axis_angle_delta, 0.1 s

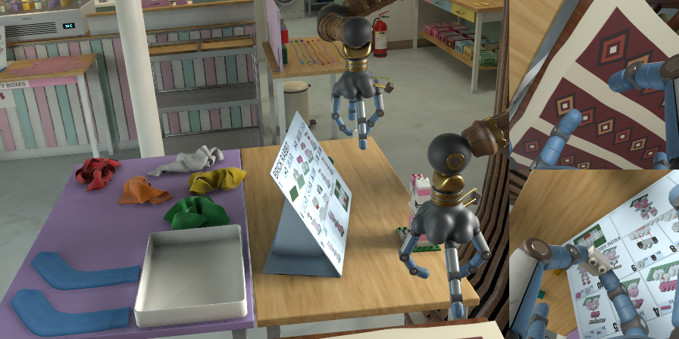R 512 155 295, 0 0 -100, 100 -8 0, 26, tips 0 -24 178, 116 0 177, 0 22 178, -116 0 176. L 452 706 158, 0 0 -100, -99 15 0, 53, tips 0 36 166, 146 0 158, 0 -36 166, -146 0 158. Base. Camera 858 1739 909, -2 -91 -41, -99 6 -8

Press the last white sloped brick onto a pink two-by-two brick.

right position: -3.9 3.5 -1.6; rotation: 0.89 0.34 0.30 0.3; gripper: 1.1; thumb: 0.0 1.1 -0.6; index: 0.1 0.0 0.0; middle: 0.0 -1.6 -0.9; ring: 0.0 0.0 0.0
left position: 0.0 0.0 0.0; thumb: 0.0 0.0 0.0; index: 0.0 0.0 0.0; middle: 0.0 0.0 -0.1; ring: 0.0 0.0 0.1
base: 0.0 0.0 0.0
